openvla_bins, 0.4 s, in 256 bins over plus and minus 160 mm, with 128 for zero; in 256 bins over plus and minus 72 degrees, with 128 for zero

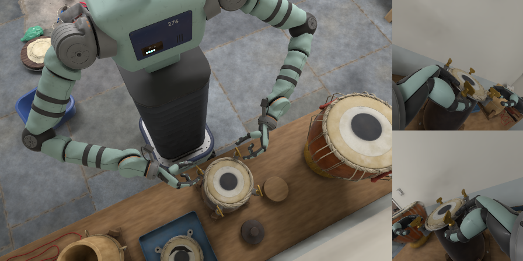R -8 132 866, 88 -26 40, 41 84 -35, 26, tips 13 13 104, 13 66 105, 6 37 62. L 154 65 892, -90 42 4, -38 -85 35, 26, tips 13 -13 104, 12 -65 106, 6 -37 62. Base. Camera 1851, 0 -36 -93

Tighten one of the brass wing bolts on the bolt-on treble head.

115 121 104 121 117 129 83 128 128 128 128 128 128 128 128 128 134 128 106 134 144 124 80 128 128 128 128 128 127 128 128 128 128 128 128
